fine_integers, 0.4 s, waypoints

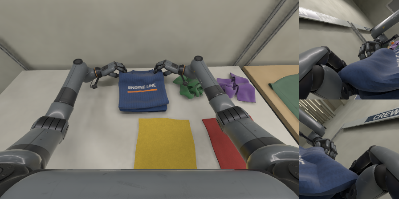R 681 -49 908, 22 74 -64, 18 61 77, 8, tips 16 34 123, 24 58 126, 6 59 125, -13 57 122. L 665 160 909, 25 -71 -65, -23 61 -76, 0, tips 16 -40 122, 24 -56 125, 6 -57 125, -14 -60 122. Base. Head 0 55. Camera 123 0 1400, 57 0 -82, 0 -100 0
68068,-4892,90843,3830,27112,12711,790,1619,3383,12345,2439,5752,12628,560,5894,12538,-1346,5724,12207,66504,15998,90867,-4827,26945,-12396,0,1584,-4035,12240,2424,-5556,12512,560,-5700,12455,-1368,-5970,12245,0,0,0,-6,9591

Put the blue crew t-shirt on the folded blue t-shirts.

68197,-4449,91365,3897,27190,12726,5961,1694,946,12331,2741,8378,12397,560,8449,12479,-1624,8388,12120,66667,15598,91486,-4804,26948,-12396,5904,1674,-905,12303,2731,-8351,12445,560,-8338,12419,-1636,-8420,12107,-3,0,1,0,9590
